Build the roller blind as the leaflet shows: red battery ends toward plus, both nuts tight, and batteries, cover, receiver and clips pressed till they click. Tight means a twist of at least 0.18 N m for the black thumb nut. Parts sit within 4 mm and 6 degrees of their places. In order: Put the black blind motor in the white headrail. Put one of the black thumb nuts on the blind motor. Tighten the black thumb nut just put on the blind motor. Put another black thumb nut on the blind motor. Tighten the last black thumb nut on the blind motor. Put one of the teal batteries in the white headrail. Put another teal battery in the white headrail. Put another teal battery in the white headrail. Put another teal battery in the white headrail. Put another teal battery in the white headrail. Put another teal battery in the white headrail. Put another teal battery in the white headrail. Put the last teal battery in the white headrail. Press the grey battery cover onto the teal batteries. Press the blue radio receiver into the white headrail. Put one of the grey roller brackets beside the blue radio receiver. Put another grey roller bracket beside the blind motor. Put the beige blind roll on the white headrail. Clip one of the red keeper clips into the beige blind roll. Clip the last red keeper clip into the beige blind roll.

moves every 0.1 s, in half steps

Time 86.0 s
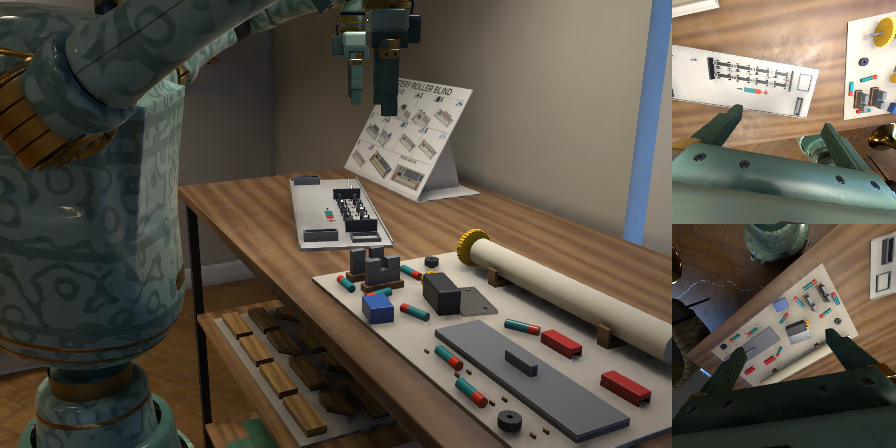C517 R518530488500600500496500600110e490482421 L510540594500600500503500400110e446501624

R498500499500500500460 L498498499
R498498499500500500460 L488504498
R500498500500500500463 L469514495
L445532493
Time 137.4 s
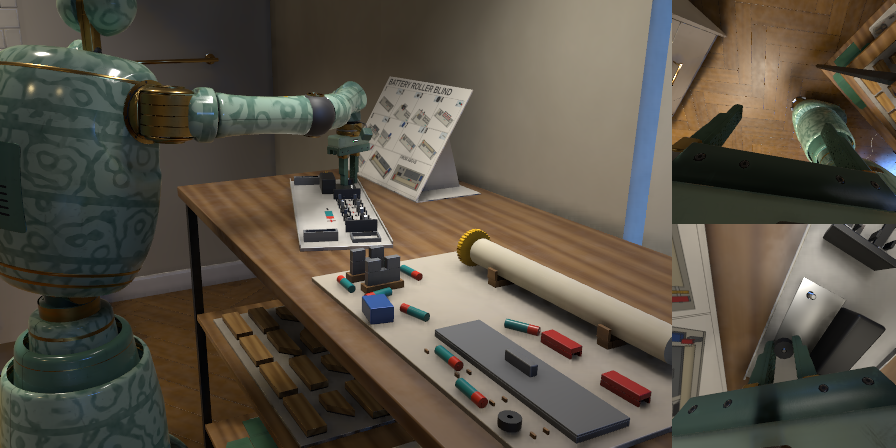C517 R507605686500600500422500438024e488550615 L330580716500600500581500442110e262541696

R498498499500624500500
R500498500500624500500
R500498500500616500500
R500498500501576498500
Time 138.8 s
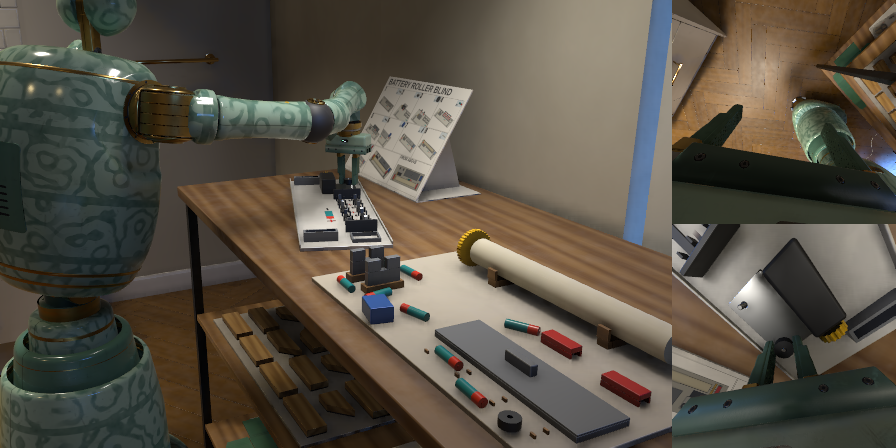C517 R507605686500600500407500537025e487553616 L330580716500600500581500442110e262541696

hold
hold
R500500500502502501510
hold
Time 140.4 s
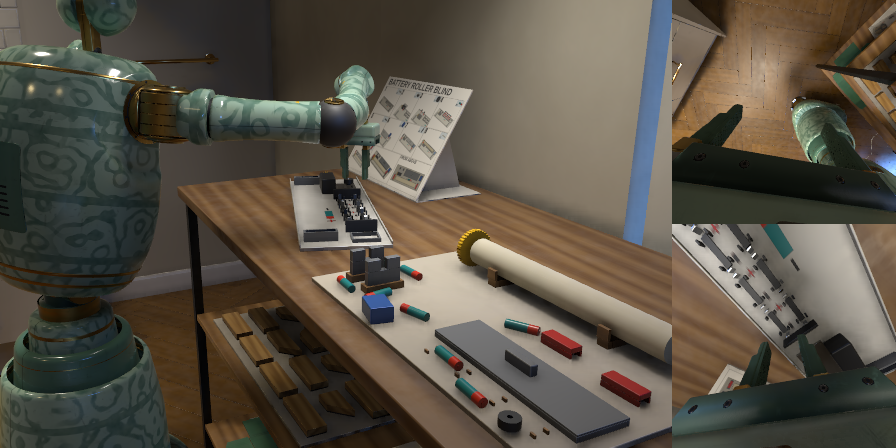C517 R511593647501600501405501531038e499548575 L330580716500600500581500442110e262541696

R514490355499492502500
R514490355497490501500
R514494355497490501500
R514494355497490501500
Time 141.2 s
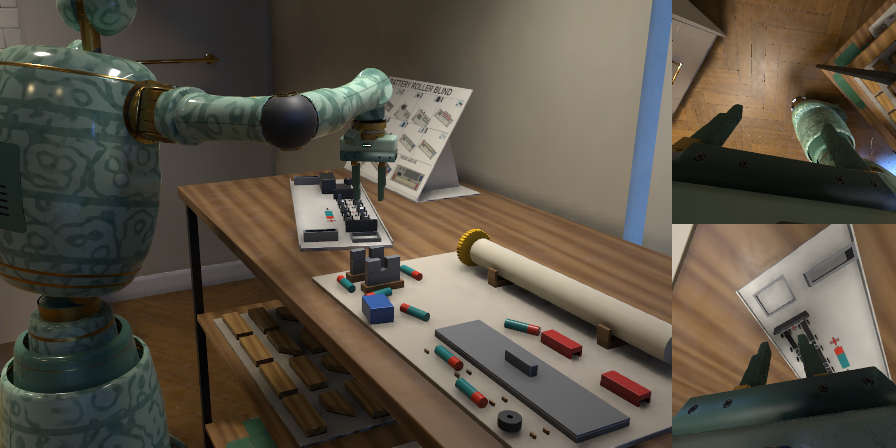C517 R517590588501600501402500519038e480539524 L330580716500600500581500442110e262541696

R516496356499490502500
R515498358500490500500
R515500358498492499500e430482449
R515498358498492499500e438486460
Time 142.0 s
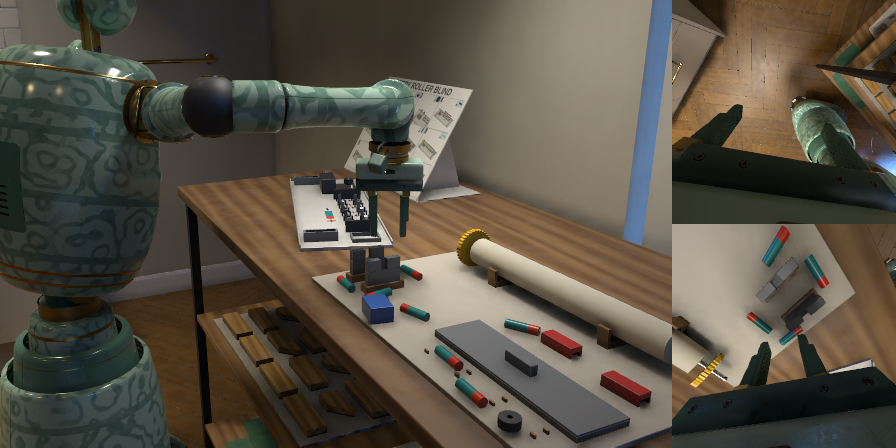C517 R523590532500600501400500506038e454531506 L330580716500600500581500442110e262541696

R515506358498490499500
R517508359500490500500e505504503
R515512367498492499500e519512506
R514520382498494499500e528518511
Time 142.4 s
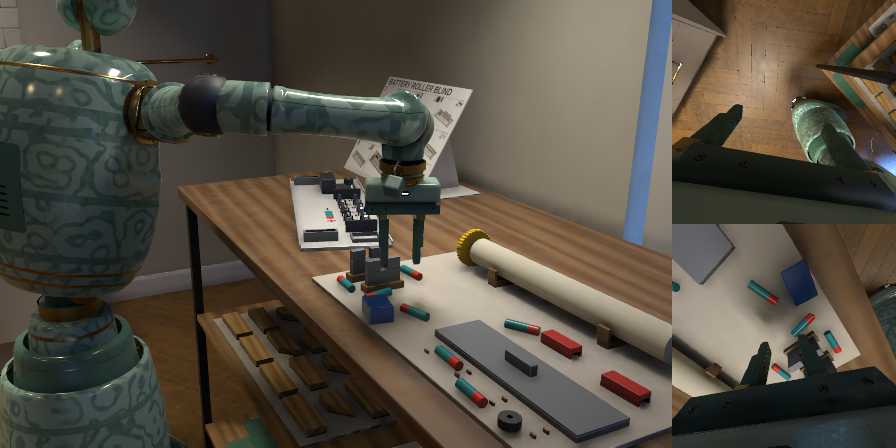C517 R527592499500600501400500498038e455531506 L330580716500600500581500442110e262541696

R513526414498494499500e532520513
R509530455e520520509
R503524486e506516501
R503512499
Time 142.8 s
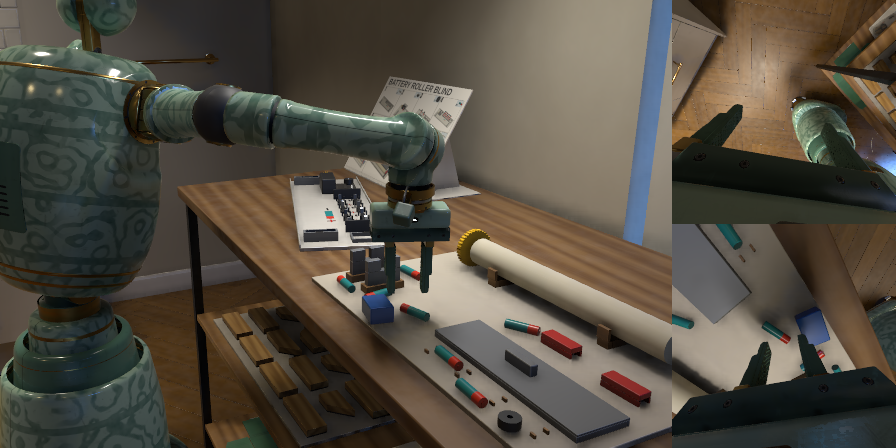C517 R528598487500600501400500496038e459535508 L330580716500600500581500442110e262541696

hold
hold
hold
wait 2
R499500502
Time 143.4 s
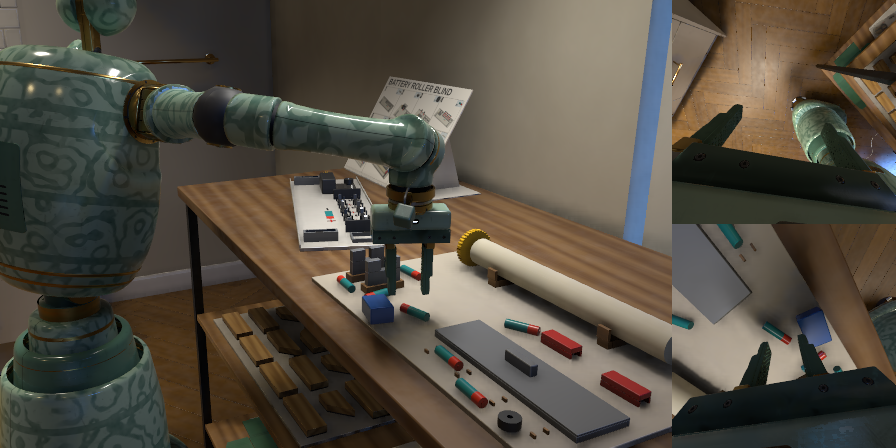C517 R528598487500600500400500496038e459535508 L330580716500600500581500442110e262541696

hold
hold
hold
B499499500
B496495500
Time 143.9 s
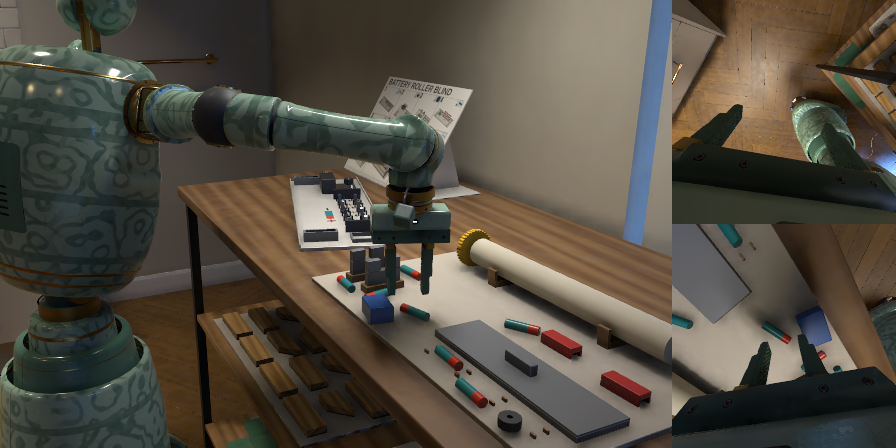C517 R528598487500600500400500496038e459535507 L330580716500600500581500442110e262541696

B492490500
B488485500
B484480500
B480476500
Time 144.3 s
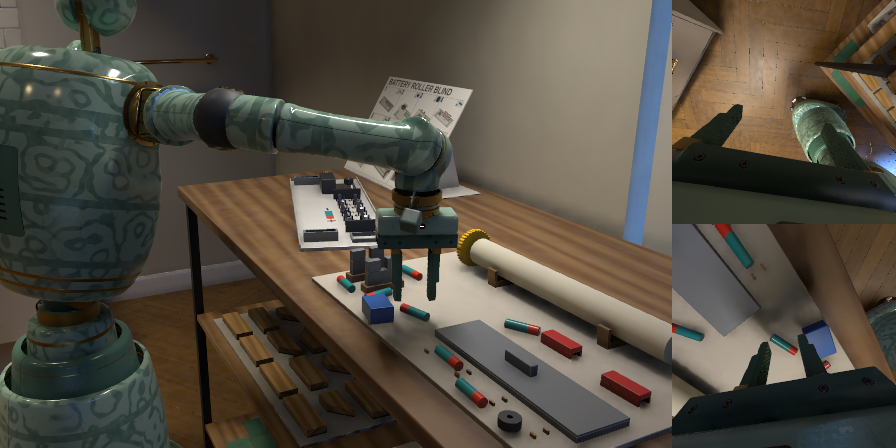C517 R531598480500600500400500496038e461535500 L332580709500600500581500442110e264541688

B477472500
B475468499
B472464499
B470462500
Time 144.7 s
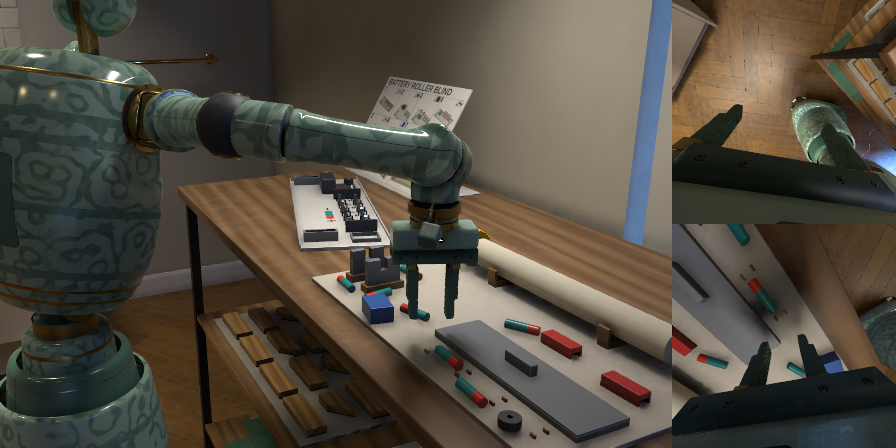C517 R535598464500600500400500496038e465535484 L337580693500600500581500442110e269541673

B469461500
B469461500
B468461499
B469462499
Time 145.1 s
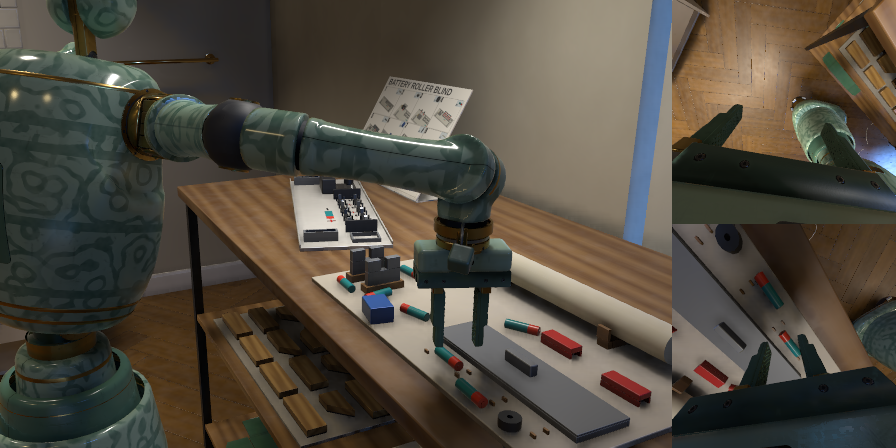C517 R541598444500600500400500496038e471535464 L342580673500600500581500442110e275541652

B471463500
B473465500
B475469500
B478473500
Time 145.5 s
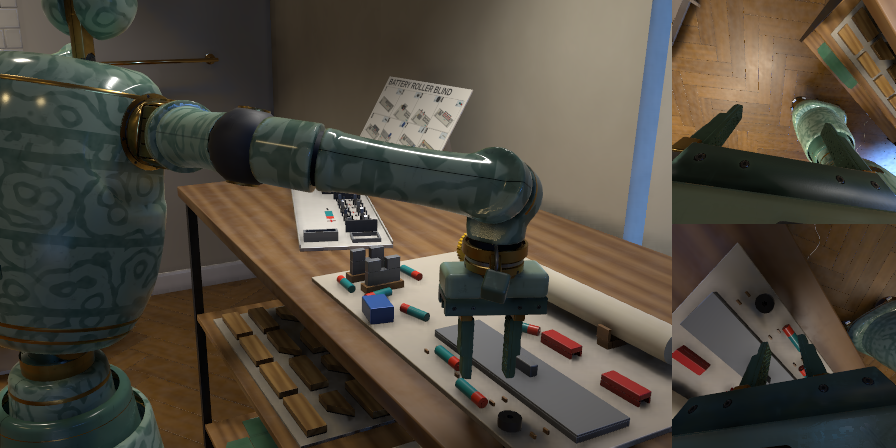C517 R546598426500600500400500496038e476535446 L348580655500600500581500442110e280541635

B481477500
B485481499
B489486499
B493492500
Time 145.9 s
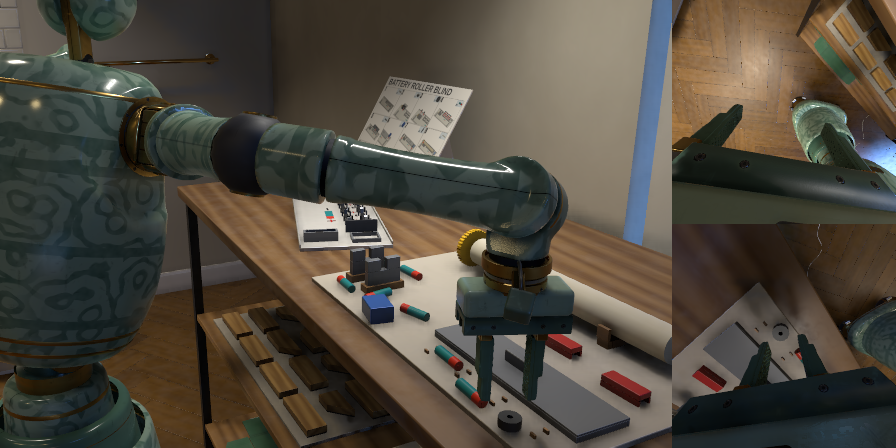C517 R549598415500600500400500496038e479535436 L351580645500600500581500441110e283541625

hold
hold
hold
hold
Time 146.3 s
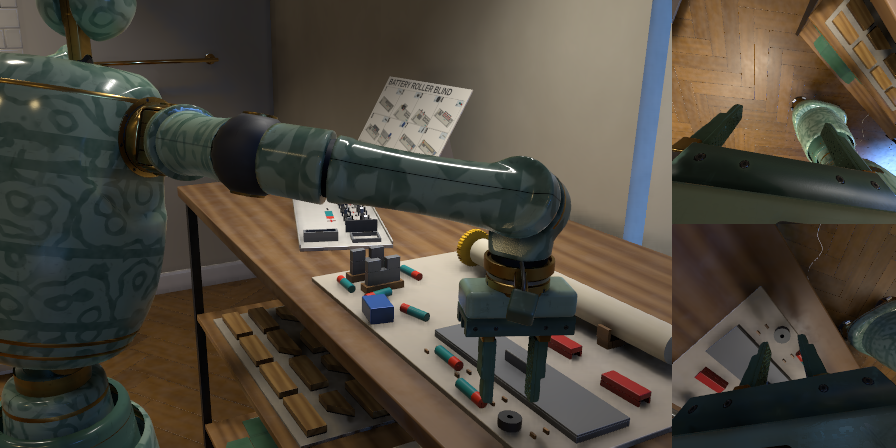C517 R549598415500600500400500496038e479535435 L351580644500600500581500441110e283541624

hold
hold
hold
hold
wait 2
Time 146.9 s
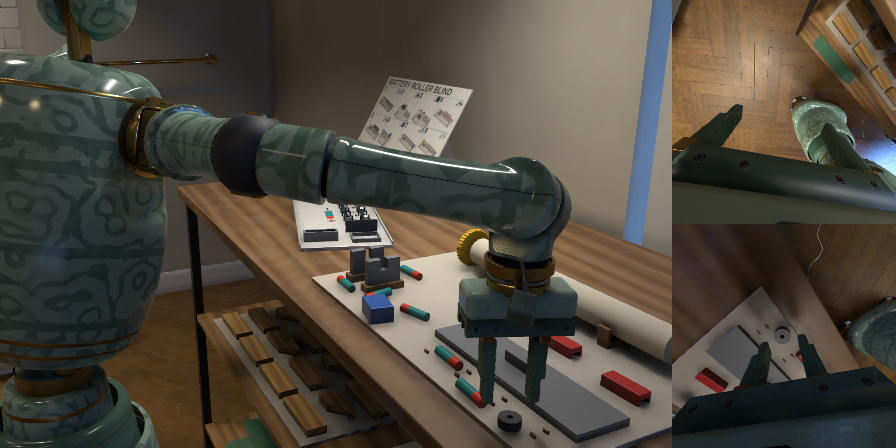C517 R549598415500600500400500496038e479535435 L351580644500600500581500441110e283541624

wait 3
R500502500
R501520498
R504538497
R504542497
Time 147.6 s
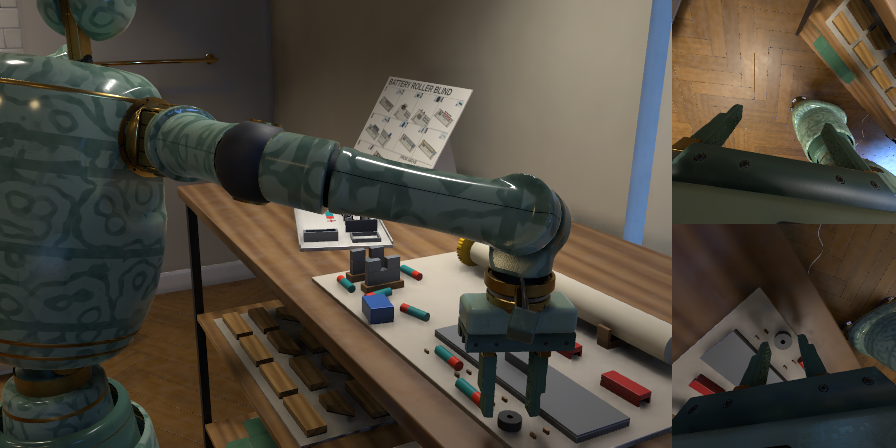C517 R549604414500600500400500496038e480537435 L351580644500600500581500441110e283541624

R501532498
R501516498
R500506500
hold
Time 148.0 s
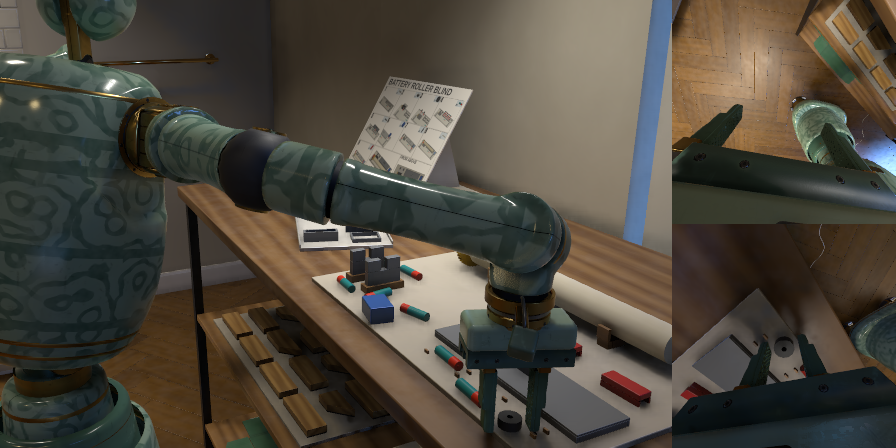C517 R549607414500600500400500496038e481539435 L351580644500600500581500441110e283541624

hold
hold
R500498500500500500475
hold
hold
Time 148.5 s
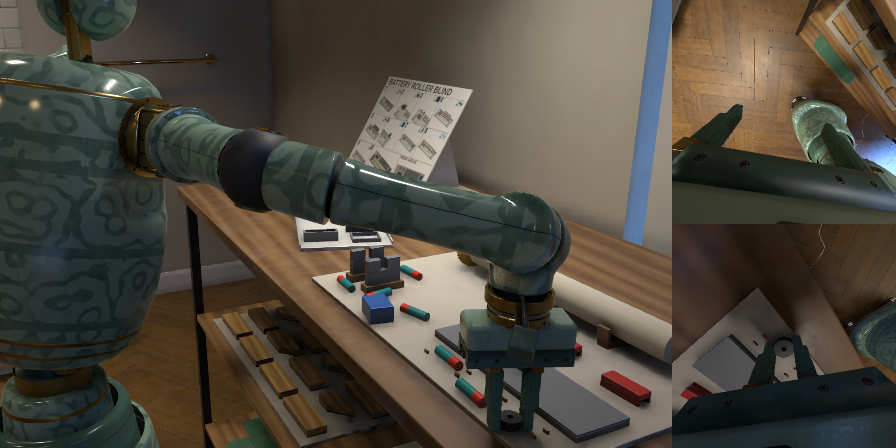C517 R549607414500600500400500496024e481539435 L351580644500600500581500441110e283541624

hold
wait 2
R499482506500494500500
R498466517500484500500
R493464546500464500500
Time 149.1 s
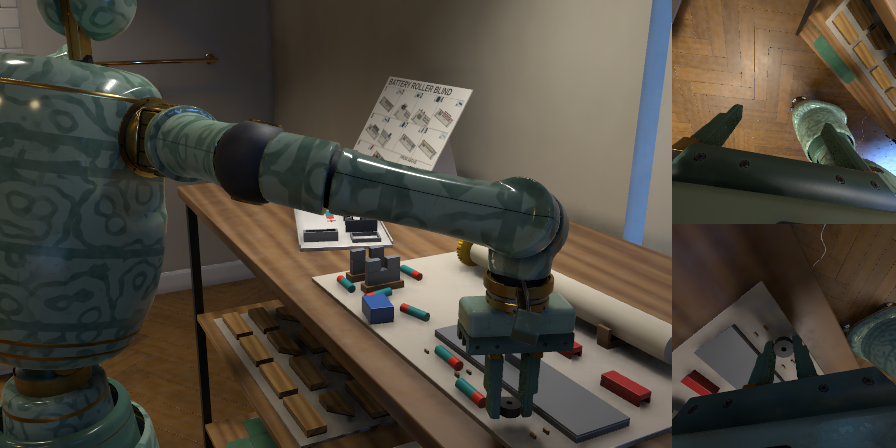C517 R549603417501600500401501488024e480537435 L351580644500600500581500441110e283541624

R492474578500442500500e474480488
R489482608500420500500e476482489
R489486626502406501500e482482495
R486490636502400501500e497482501
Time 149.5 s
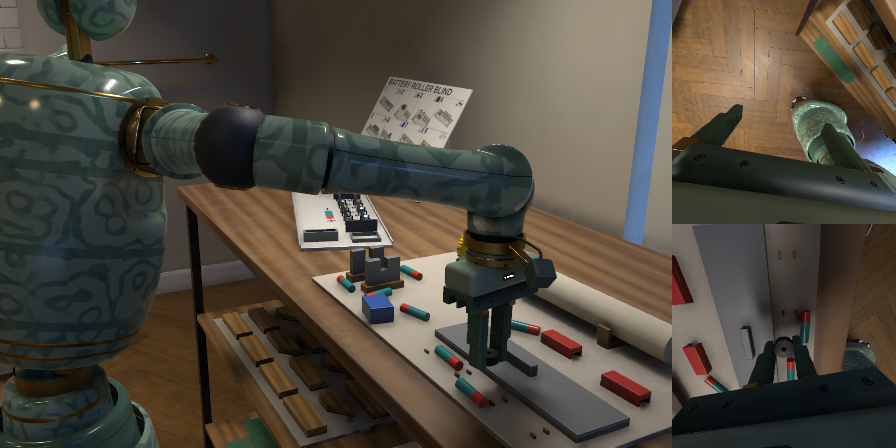C517 R547599440501600499424500435024e475532433 L351580644500600500581500441110e283541624

R486492640502396501500e510486507
R486494640502394501500e520488513
R486494640502394501500e531492519
R487494641502394501500e541498525
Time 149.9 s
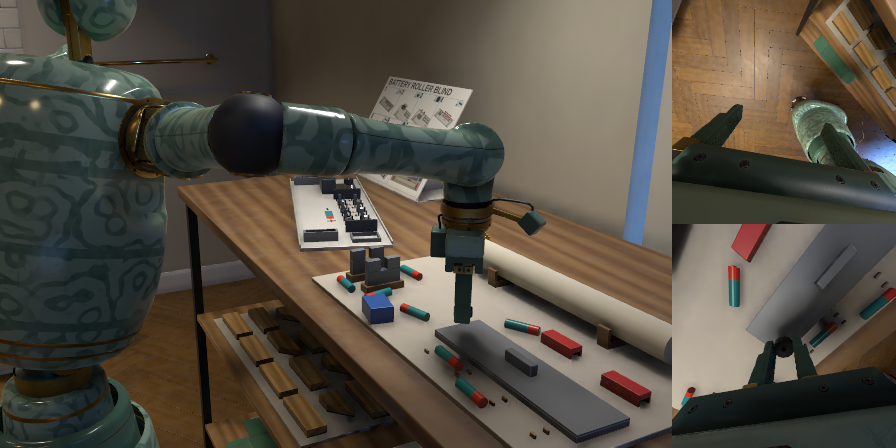C517 R544598469501600500490500401024e479530435 L351580644500600500581500441110e283541624

R486496640500394500500e550506529
R485498642500394500500e560508540
R486498640502396501500e566514547
R486498640502396501500e570524556
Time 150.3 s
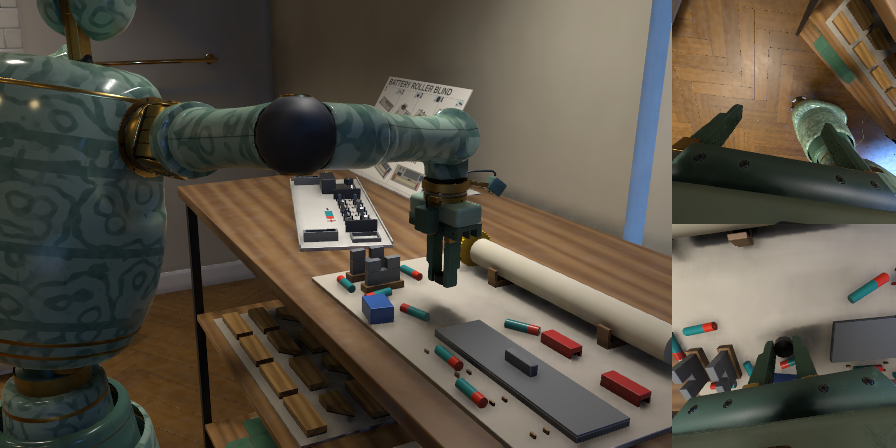C517 R541597498500600500562500421024e490531443 L351580644500600500581500442110e283541624

R488498639500396500500
R487498638500396500500
R487500638500396500500
R487500638502396501500
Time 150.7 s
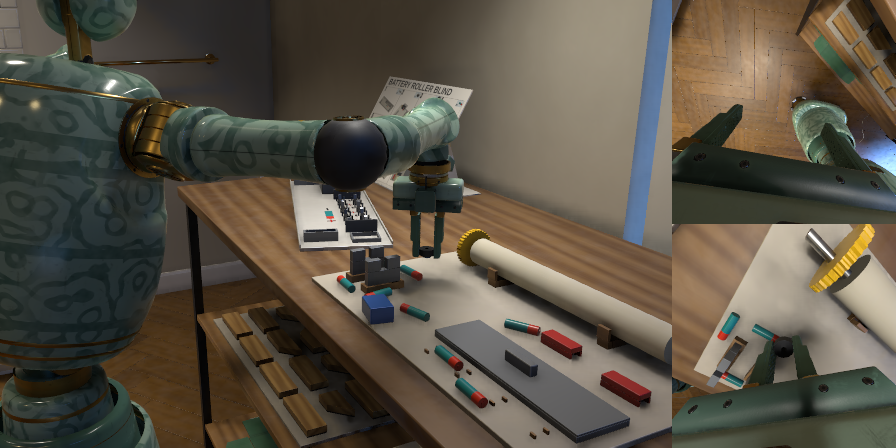C517 R538597527500600500599500486024e506539458 L351580644500600500581500441110e283541624

R487500638502396501500
R487500638500396500500e550552618
R486498640501396498500
R486498640501396498500
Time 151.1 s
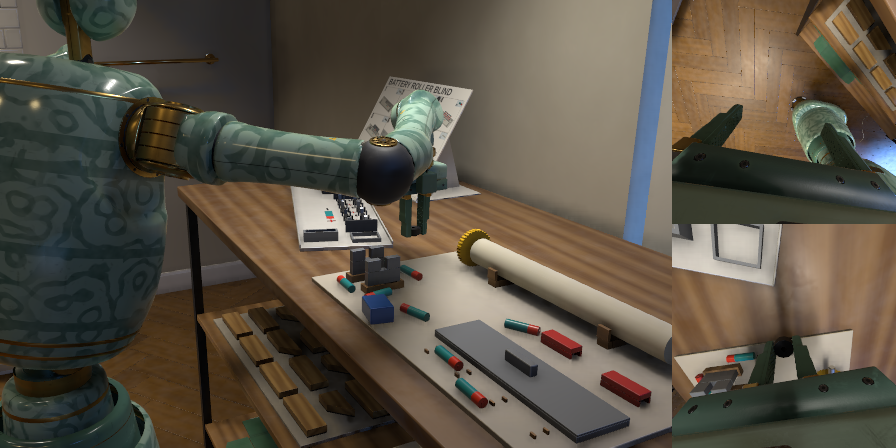C517 R536597556500600500582500557024e517551483 L351580644500600500581500441110e283541624

R486500640501394498500
R487500638501394498500
R488500637501396498500
R489502635501398498500
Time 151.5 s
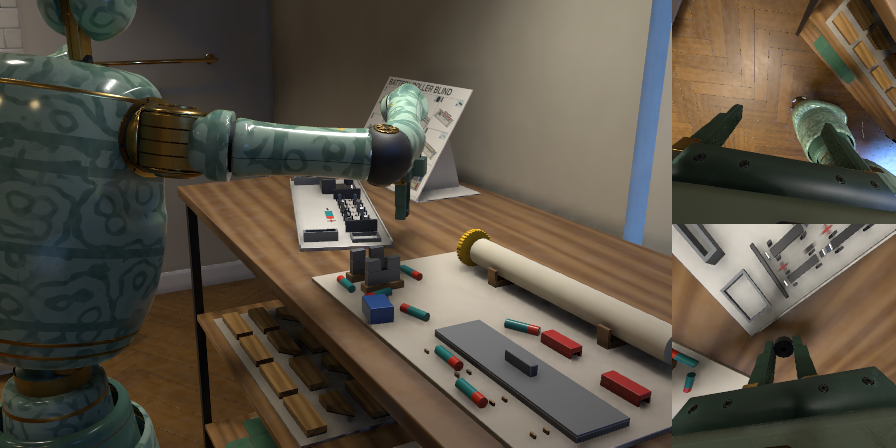C517 R533597582500600500528500596024e519551511 L351580644500600500581500441110e283541624

R488502628503402499500
R488502610502416501500
R493500589503432499500
R496500562501452498500
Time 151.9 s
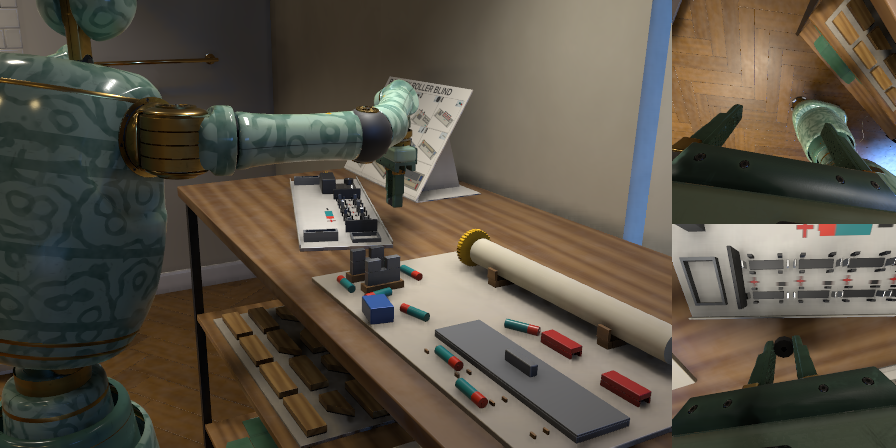C517 R530597607500600500464500593024e513547535 L351580644500600500581500441110e283541624

R499500536501470498500
R500502516
R501500503502496501500
R501500498
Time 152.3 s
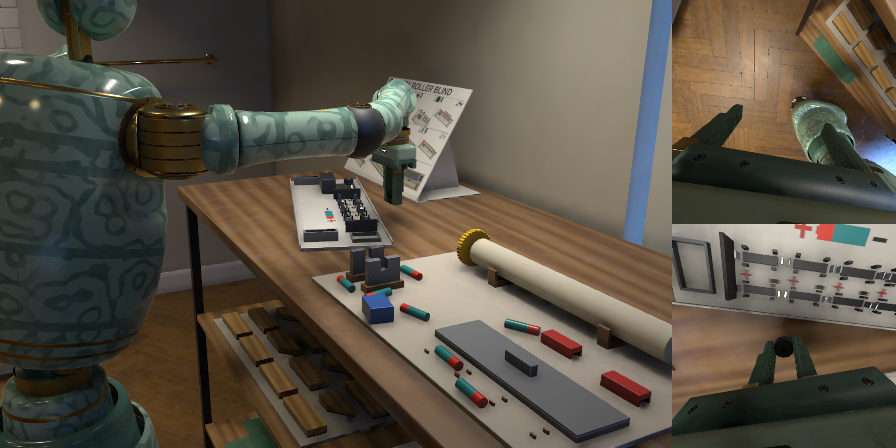C517 R530597611500600500455500589024e510546541 L351580644500600500581500441110e283541624

hold
hold
B502502500
B505507500
B508512500
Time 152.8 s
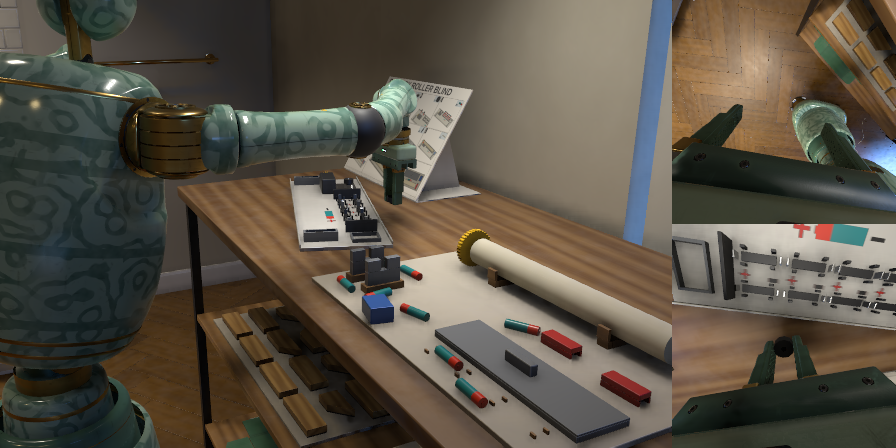C517 R530597612500600501455499589024e510546542 L351580645500600500581500442110e283541625

B511516500
B514520500
B517524499
B519528499
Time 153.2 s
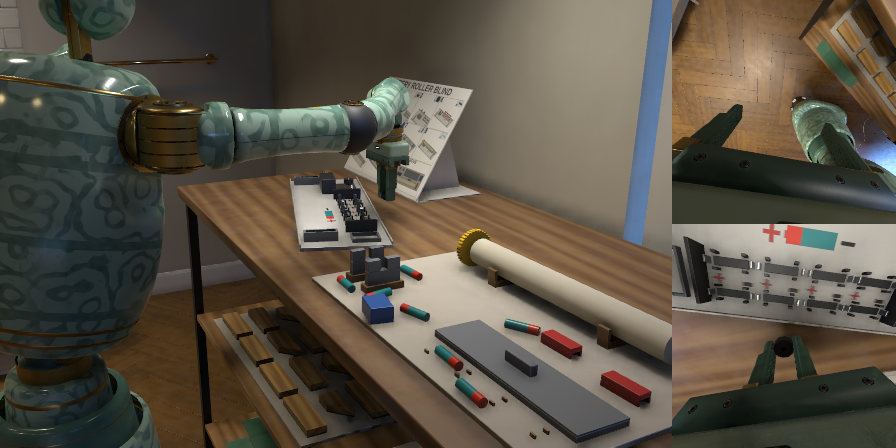C517 R527597621500600501455499589024e507546551 L347580655500600500581500441110e280541635

B521531500
B523533500
B524535499
B524536499
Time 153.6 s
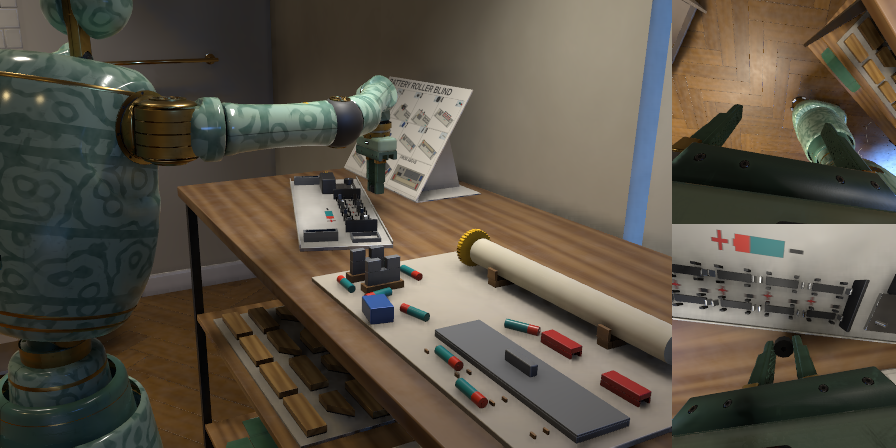C517 R522597634500600501455500589024e501546566 L342580668500600500581500441110e274541650

B524535500
B524534500
B523533500
B522532499
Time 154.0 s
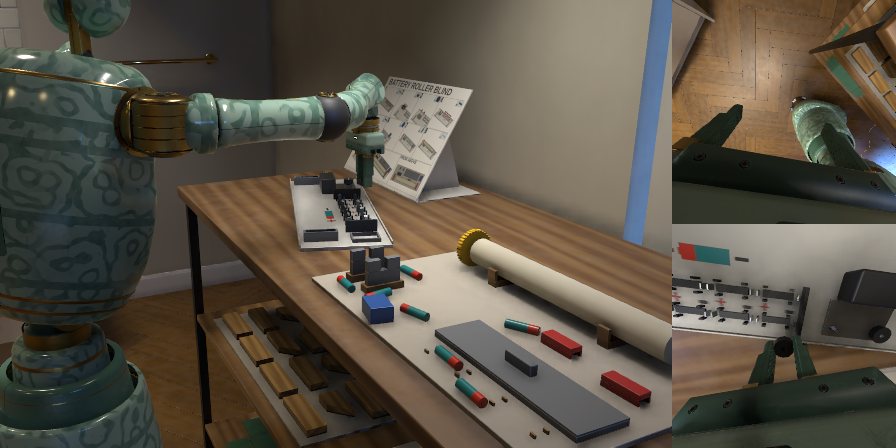C517 R515597653500600500455500589024e495546583 L336580687500600500581500441110e268541667

B520529500
B517525500
B514521500
B511517499
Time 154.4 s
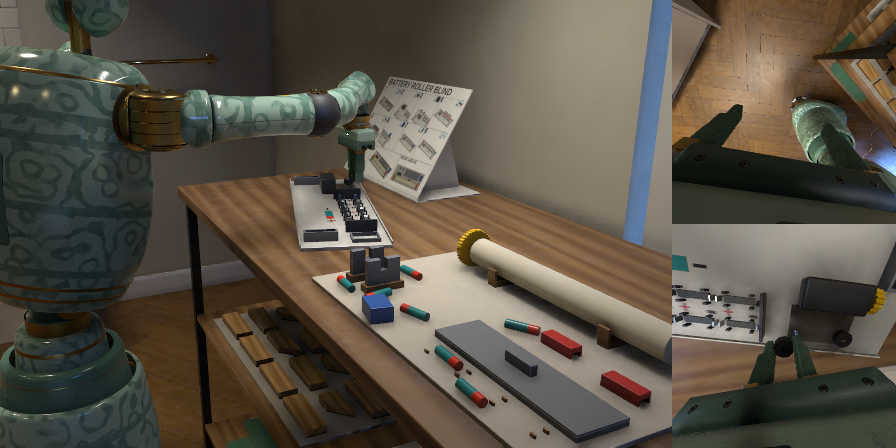C517 R511597665500600500455500589024e490546595 L331580699500600500581500441110e264541679

B508512500
B505507500
hold
hold
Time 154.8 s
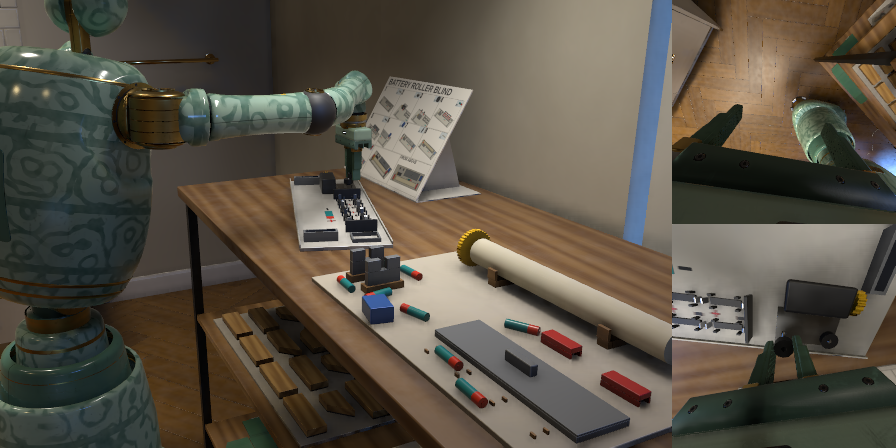C517 R509597669500600500455500590024e489546599 L330580703500600500581500441110e262541683

hold
hold
hold
hold
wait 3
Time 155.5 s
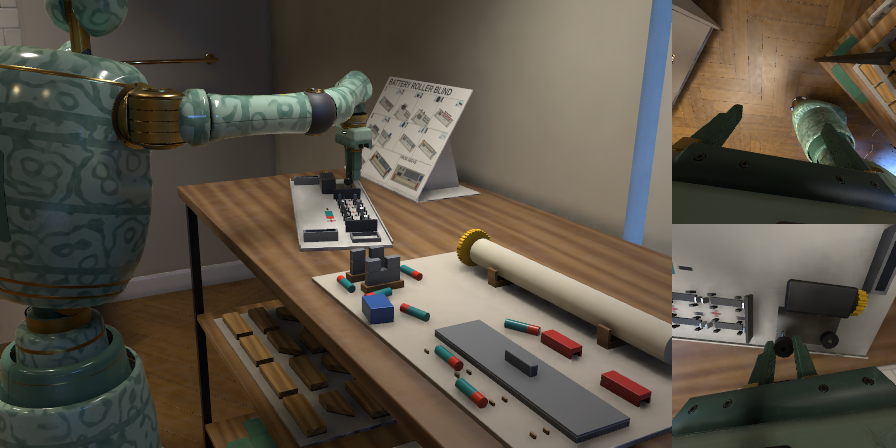C517 R509597669500600501455500590024e489546598 L330580703500600500581500441110e262541683

R497508501
R496516500
R496516500
R498510499
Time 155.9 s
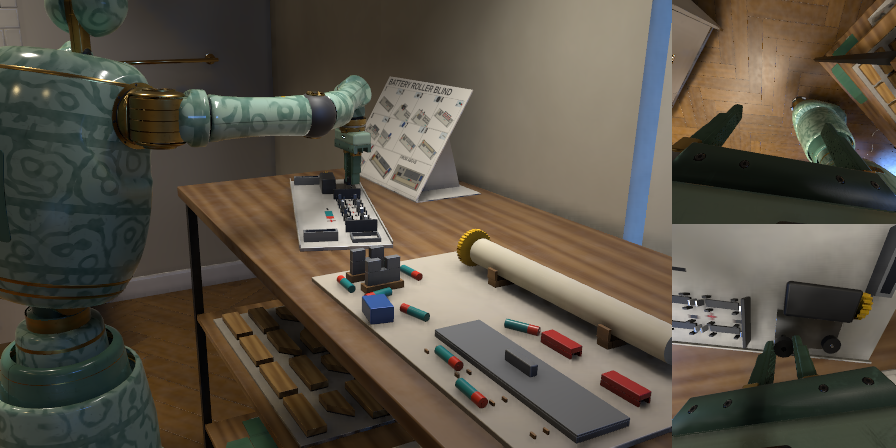C517 R509600669500600500455500590024e489547598 L330580703500600500581500441110e262541683

R500506500
R500504500
R498504499
R497502496
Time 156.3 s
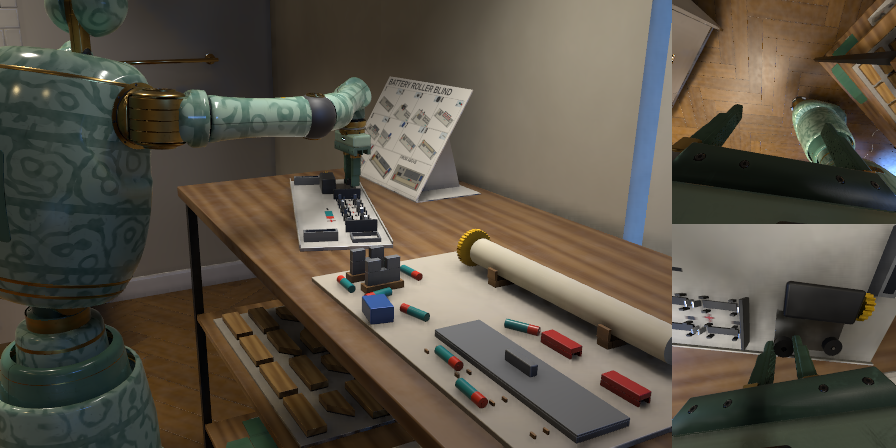C517 R509601669500600501455500590024e489548599 L330580703500600500581500441110e262541683

R499502497
R500504500
R500508500
R500510500
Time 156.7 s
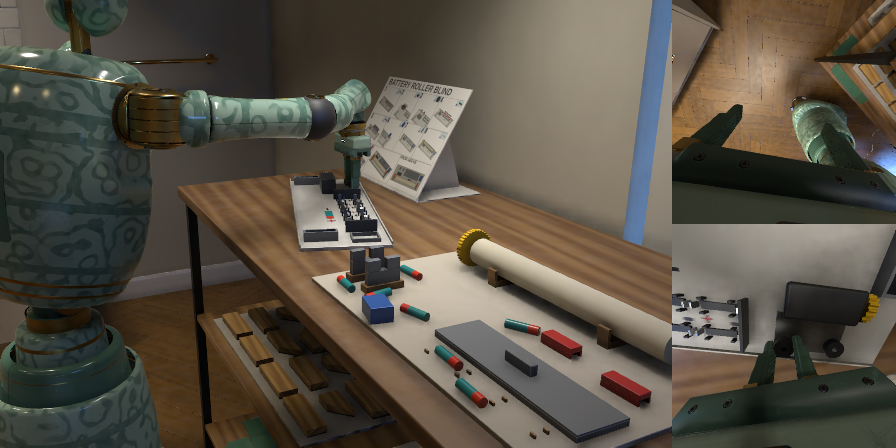C517 R509603669500600501455500590024e489549598 L330580703500600500581500441110e262541683

R499510497
R498508499500506500500
R501504498500546500500
R501502498500590500500
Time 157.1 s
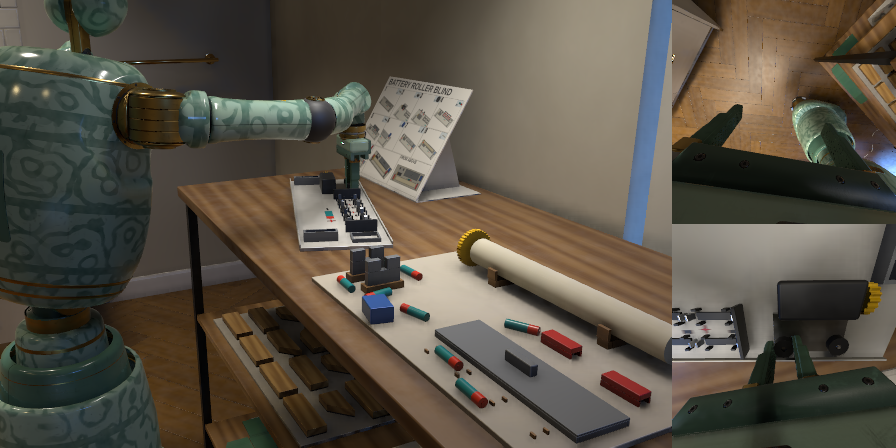C517 R509604669500600500476500597024e489550598 L330580703500600500581500441110e262541683

R499502497500612500500
R498502499500616500500
R498502499500616500500e497520501
R498502499500618500500
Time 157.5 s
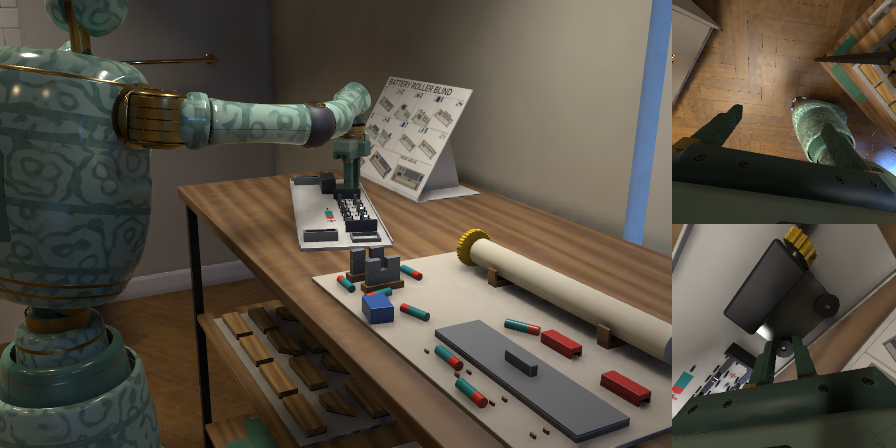C517 R509604669500600500555500583024e488552598 L330580703500600500581500441110e262541683

R498502499500618500500
R500502500500616500500e498498499
R500502500500616500500
R500502500501616498500e502498496
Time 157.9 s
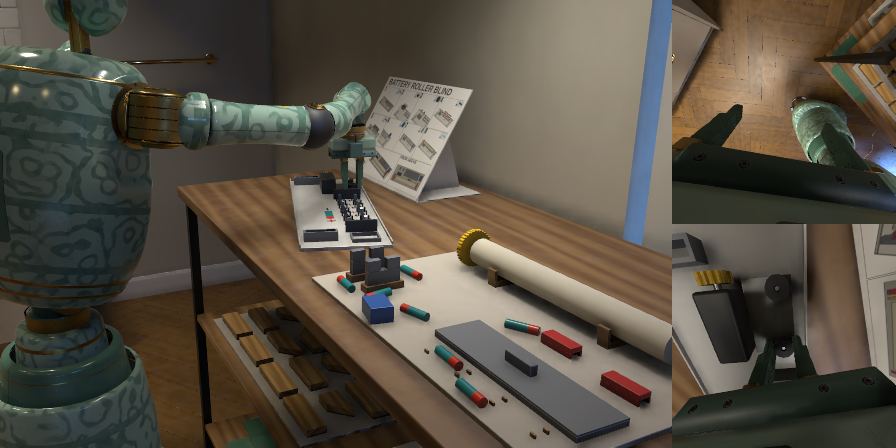C517 R509604668500600500599500514024e488553599 L330580703500600500581500441110e262541683

R500502500500618500500
R500502500500618500500e501500498
R500500500500616500500
R500500500500616500500e500500500
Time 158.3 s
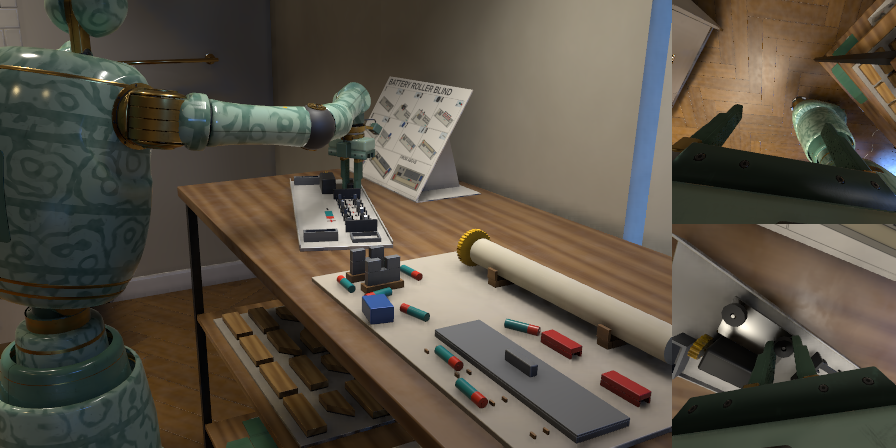C517 R508604668500600500583500444024e488554598 L330580703500600500581500441110e262541683

R500500500500616500500
R500500500500616500500e500498500
R500500500500616500500
R500500500500616500500e500498500
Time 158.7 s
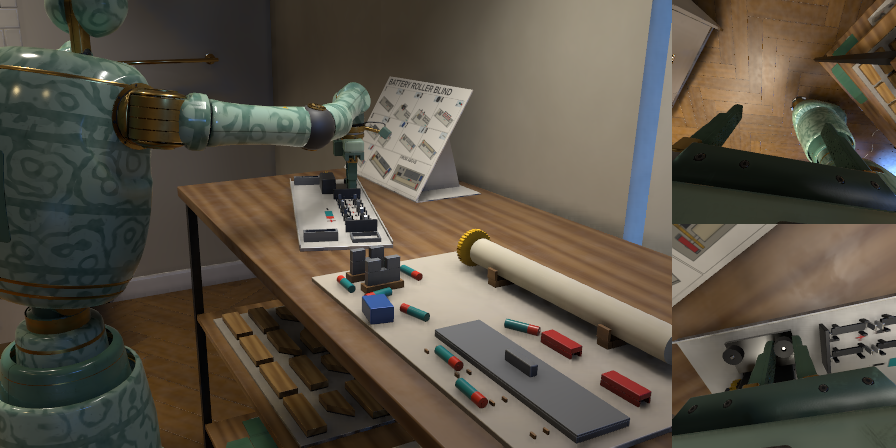C517 R508604669500600500503500400024e488554599 L330580703500600500581500441110e262541683

R500500500500616500500
R500500500500616500500e498500499
R500500500501616498500
R500500500501616498500e500498500
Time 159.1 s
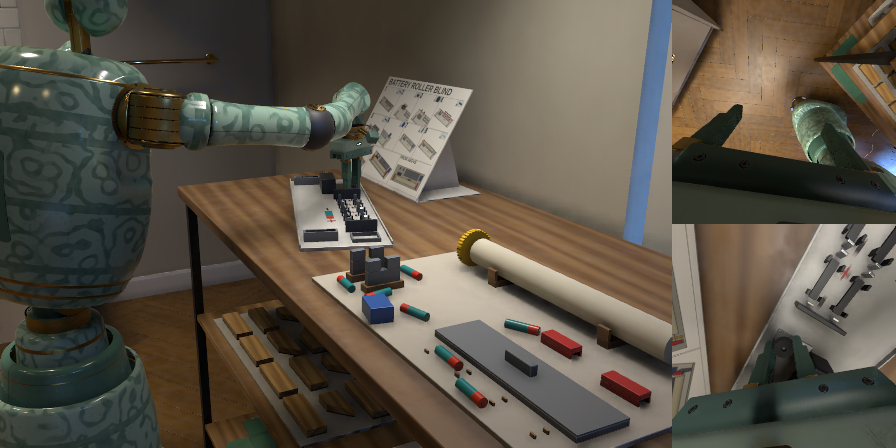C517 R508604669501600500428501431024e488554599 L330580703500600500581500441110e262541683

R500500500502616501500
R501500498502616501500e502500501
R501500498500616500500
R501500498500618500500
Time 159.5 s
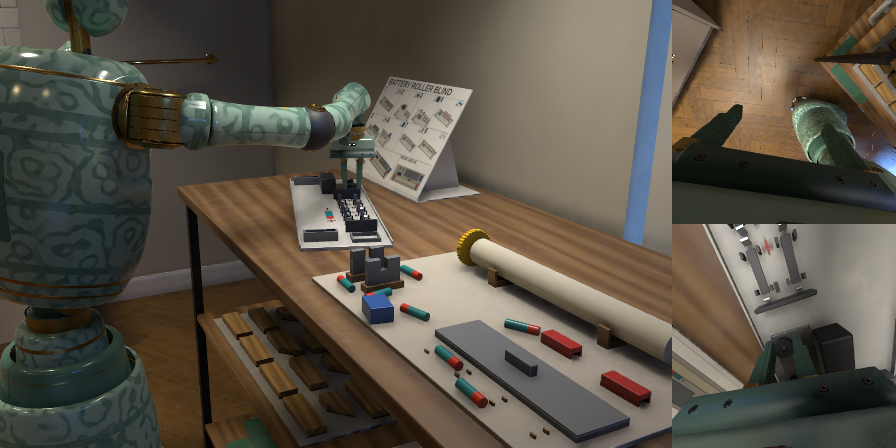C517 R509604669500600500400500508023e488554599 L330580703500600500581500441110e262541683

R501500498500616500500
R500500500500608500500
R500500500500570500500
hold
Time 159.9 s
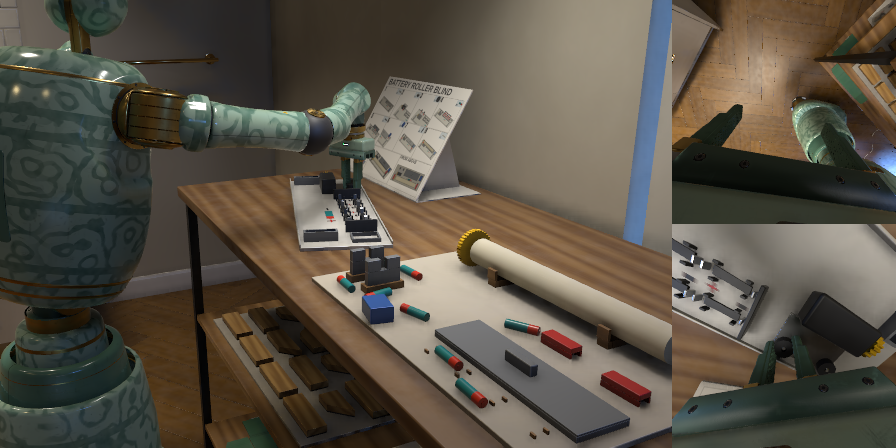C517 R509604669500600500424500565023e487556599 L330580703500600500581500441110e262541683

R500500500500504500500
hold
R500500500502492501510
R500500500502452501500
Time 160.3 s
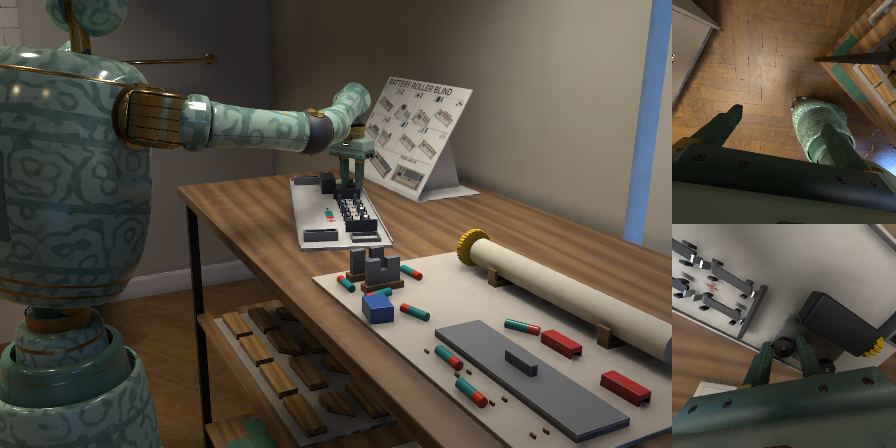C517 R509604669500600501420500561033e487556599 L330580703500600500581500441110e262541683

R500500500500410500500
R498498499500388500500
R498498499500384500500
R498498499500382500500
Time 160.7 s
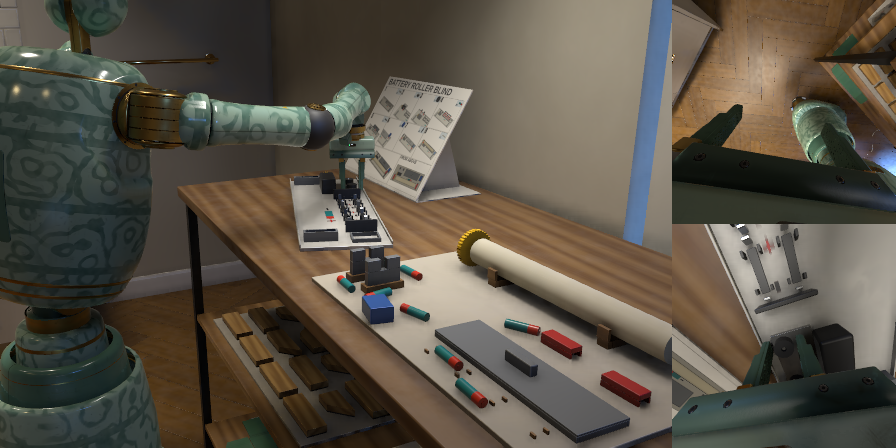C517 R509604669500600500401500485033e488554599 L330580703500600500581500441110e262541683

R498498499500382500500
R498498499500382500500
R499498497500382500500
R499498497500382500500
